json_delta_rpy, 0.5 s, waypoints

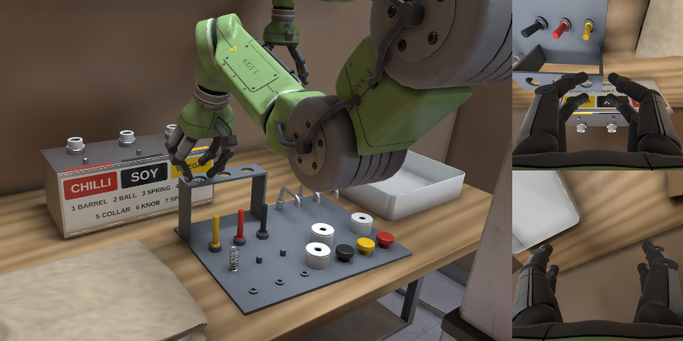R 717 -233 257, 0 0 -100, 39 92 0, 126, tips 18 -74 147, 18 74 147, -18 74 147, -18 -74 147. L 443 162 171, 35 -2 -94, 5 100 0, 28, tips 18 22 146, 18 -22 147, -18 -22 147, -18 22 146. Base. Camera -247 537 501, 74 -55 -39, -57 -82 6

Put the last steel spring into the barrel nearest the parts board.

{"right": {"position": {"x": 0.0, "y": 0.1, "z": 0.0}}, "left": {"position": {"x": -103.4, "y": -20.4, "z": -82.2}, "rotation": {"roll": 0.3, "pitch": 0.1, "yaw": -9.5}, "grip": 0.22, "thumb": {"thumb_x": 0.0, "thumb_y": 0.4, "thumb_z": -0.2}, "index": {"index_x": 0.0, "index_y": 0.2, "index_z": -0.2}, "middle": {"middle_x": 0.0, "middle_y": 0.3, "middle_z": -0.1}, "ring": {"ring_x": 0.0, "ring_y": 0.1, "ring_z": 0.0}}}
